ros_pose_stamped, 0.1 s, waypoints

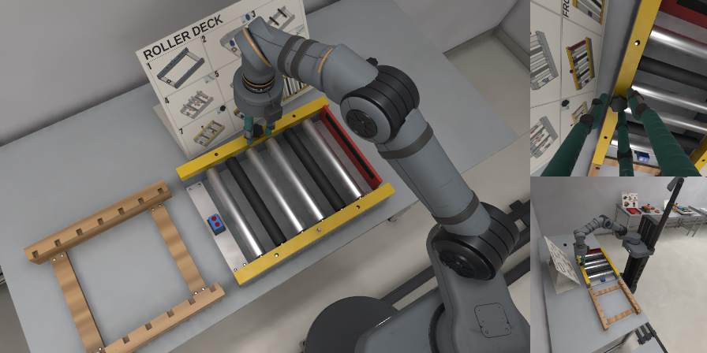R 656 102 942, 0 0 -100, -49 -87 0, 43. Base. Camera 249 351 1783, 32 -23 -92, -49 -87 5
pose: {position: {x: 0.6565, y: 0.1017, z: 0.9421}, orientation: {x: 0.968, y: -0.252, z: 0.000, w: 0.001}}
gripper: {position: 0.0429}
base: {forward: 0.0000, left: 0.0000, turn_left: 0.000}

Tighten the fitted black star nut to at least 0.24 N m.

pose: {position: {x: 0.6565, y: 0.1017, z: 0.9424}, orientation: {x: 0.915, y: -0.403, z: 0.001, w: 0.001}}
gripper: {position: 0.0030}
